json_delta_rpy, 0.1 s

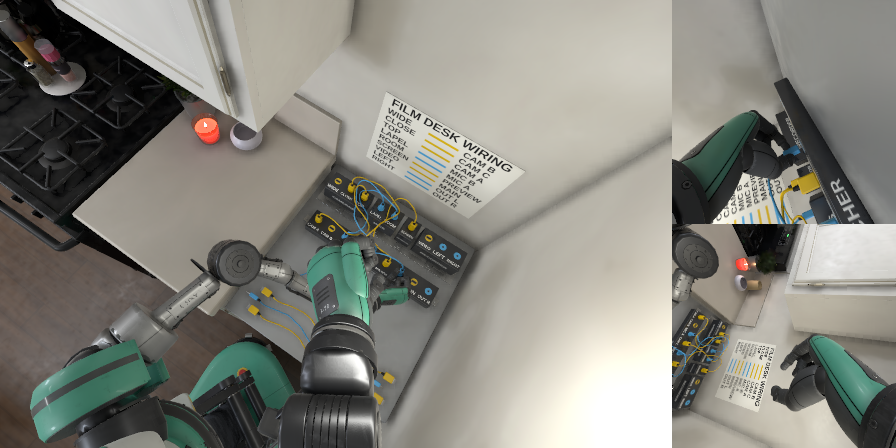R 472 119 598, 74 2 -67, -3 100 0, 16, tips 15 25 124, 15 68 125, 7 44 74, -10 40 66, -21 39 59. L 700 112 59, 77 55 -32, -58 82 1, 0, tips 17 -37 124, 17 -58 125, 7 -45 63, -10 -43 56, -22 -41 51. Base. Camera 351 68 1028, 25 26 -93, 85 -52 8

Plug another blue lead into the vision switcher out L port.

{"left": {"position": {"x": 0.3, "y": -0.2, "z": 1.3}, "rotation": {"roll": -0.3, "pitch": 0.4, "yaw": -0.1}, "thumb": {"thumb_x": -0.9, "thumb_y": 9.0, "thumb_z": 3.0}, "index": {"index_x": -2.3, "index_y": -8.2, "index_z": 3.1}}}
